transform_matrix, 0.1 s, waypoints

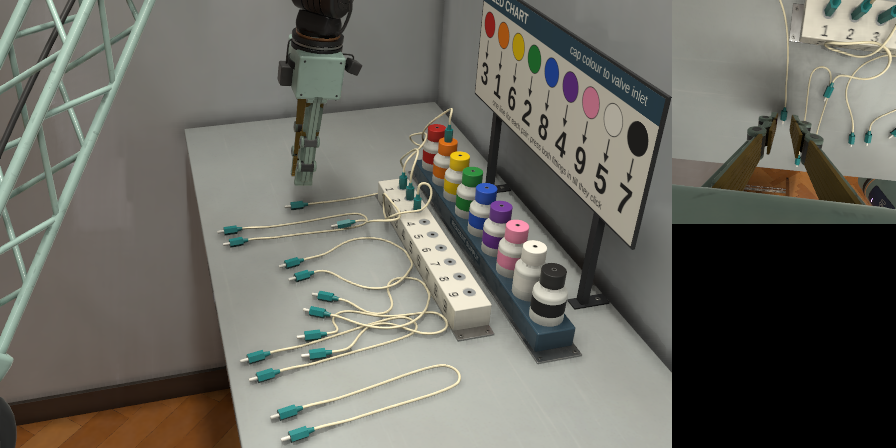R 705 -513 936, 0 14 -99, -100 2 0, 26. Base. Camera -559 -277 1630, 82 -19 -54, -24 -97 -1
matrix: -0.021 -1.000 0.003 0.705 -0.990 0.021 0.137 -0.513 -0.137 0.000 -0.991 0.936; gripper: 0.026
base: 0.000 0.000 0.000

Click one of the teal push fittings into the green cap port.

matrix: -0.023 -1.000 0.003 0.705 -0.991 0.024 0.130 -0.512 -0.131 0.000 -0.991 0.907
